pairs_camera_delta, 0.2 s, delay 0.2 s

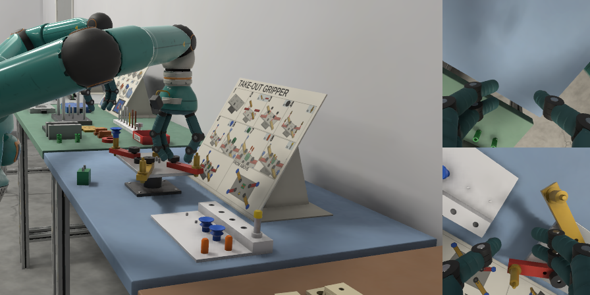R -94 14 1202, -2 98 19, -87 -11 48, 36, tips 0 -27 146, 12 26 147, -12 26 147. L -363 -124 1677, -5 98 19, -56 13 -82, 41, tips 0 30 145, 12 -29 146, -12 -29 146. Base. Camera 1217, 5 -98 -19

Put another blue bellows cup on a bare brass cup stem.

R: position x=+44 y=+44 z=-81 rotation rx=+0.3 ry=-0.2 rz=+0.8 grip=+1 thumb thumb_x=+0 thumb_y=-1 thumb_z=+1 index index_x=+0 index_y=+0 index_z=+0 middle middle_x=+0 middle_y=+0 middle_z=+0 | L: position x=+0 y=+0 z=+0 rotation rx=+0.0 ry=+0.0 rz=+0.0 grip=-1 thumb thumb_x=+0 thumb_y=+0 thumb_z=+0 index index_x=+0 index_y=+0 index_z=+0 middle middle_x=+0 middle_y=+1 middle_z=+0 | base forward=+0 left=+0 turn_left=+0.0
